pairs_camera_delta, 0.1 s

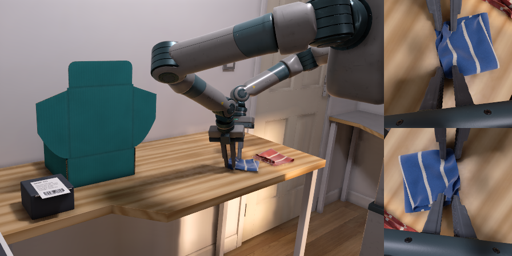R 184 116 1547, -7 100 -6, -90 -3 44, 17. L 150 140 1457, 15 84 52, 97 -1 -26, 17. Base. Camera 547, 6 -96 -27

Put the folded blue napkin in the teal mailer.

R: position x=-16 y=-6 z=+3 rotation rx=+1.1 ry=-3.1 rz=+1.8 | L: position x=-12 y=-4 z=+1 rotation rx=+1.1 ry=-3.1 rz=+1.8 grip=+3 | base forward=+0 left=+0 turn_left=+0.0
